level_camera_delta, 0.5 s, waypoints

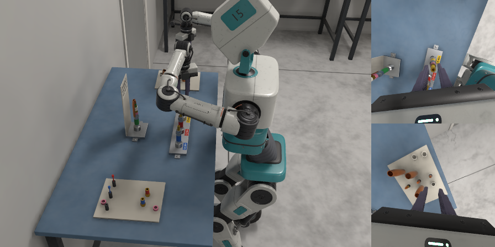R 12 1048 1923, 0 100 0, 60 0 80, 36. L -3 1019 1489, 0 100 0, 95 0 30, 29. Base. Camera 2008, 1 62 78, 100 -1 0

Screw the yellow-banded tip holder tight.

R500500501500499501500 L500502500500424500499 B500500500
